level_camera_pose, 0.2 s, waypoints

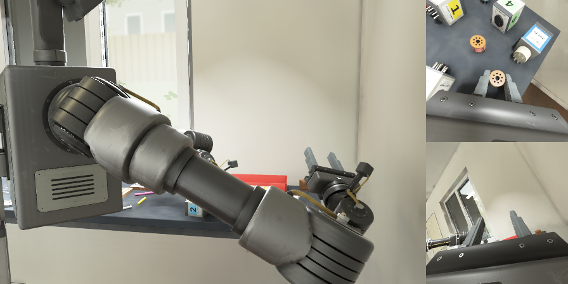R 266 152 890, -5 -52 86, 95 25 20, 56. L 88 371 1133, 63 76 17, 26 0 -97, 31. Camera 390, 0 13 99, 100 2 0
R566538472495448586595525520056 L522593533563576517526500403031

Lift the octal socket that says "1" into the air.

R566538473 L522593533563576517526500403000
